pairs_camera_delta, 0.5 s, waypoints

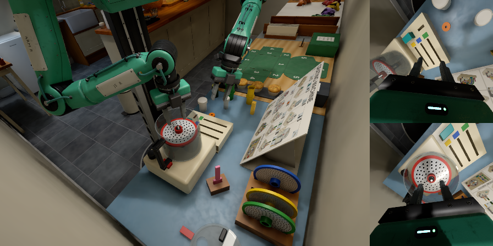R -30 -17 583, 13 71 69, 90 -38 23, 44. L 147 -109 743, -19 83 53, 96 4 28, 46. Base. Camera 628, -13 -71 -69

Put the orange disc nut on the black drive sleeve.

R: position x=+0 y=+0 z=+0 | L: position x=-11 y=+44 z=+141 rotation rx=+10.9 ry=+22.5 rz=-4.9
